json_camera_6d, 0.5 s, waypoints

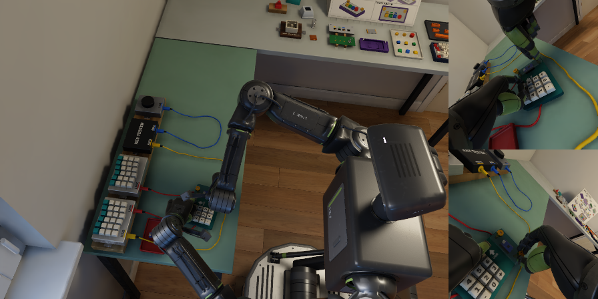R -20 147 1206, -2 51 86, 5 -86 51, 7, tips 14 37 123, 24 58 125, 6 58 125, -10 43 56, -22 42 51. L -124 223 1195, -3 46 89, -18 87 -45, 0, tips 33 -78 94, 29 -110 122, 6 -40 64, -10 -38 59, -22 -38 55. Base. Camera 1140, 4 -55 -84
{"right": {"position": [-0.020, 0.147, 1.206], "rotation": [-0.999, -0.054, 0.006, 0.049, -0.856, 0.514], "gripper": 0.007, "thumb": [0.014, 0.037, 0.123], "index": [0.024, 0.058, 0.125], "middle": [0.006, 0.058, 0.125], "ring": [-0.010, 0.043, 0.056], "little": [-0.022, 0.042, 0.051]}, "left": {"position": [-0.124, 0.223, 1.195], "rotation": [0.983, 0.175, -0.062, -0.184, 0.872, -0.453], "gripper": 0.000, "thumb": [0.033, -0.078, 0.094], "index": [0.029, -0.110, 0.122], "middle": [0.006, -0.040, 0.064], "ring": [-0.010, -0.038, 0.059], "little": [-0.022, -0.038, 0.055]}, "base": [0.000, 0.000, 0.000]}

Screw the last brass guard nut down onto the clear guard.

{"right": {"position": [-0.020, 0.147, 1.207], "rotation": [-0.998, -0.055, 0.005, 0.050, -0.856, 0.514], "gripper": 0.017, "thumb": [0.014, 0.032, 0.124], "index": [0.024, 0.062, 0.125], "middle": [0.006, 0.062, 0.126], "ring": [-0.010, 0.043, 0.056], "little": [-0.022, 0.042, 0.051]}, "left": {"position": [-0.122, 0.233, 1.208], "rotation": [0.983, 0.174, -0.061, -0.181, 0.841, -0.510], "gripper": 0.000, "thumb": [0.033, -0.079, 0.094], "index": [0.027, -0.101, 0.124], "middle": [0.006, -0.040, 0.064], "ring": [-0.010, -0.038, 0.059], "little": [-0.022, -0.038, 0.054]}, "base": [0.000, 0.000, 0.000]}
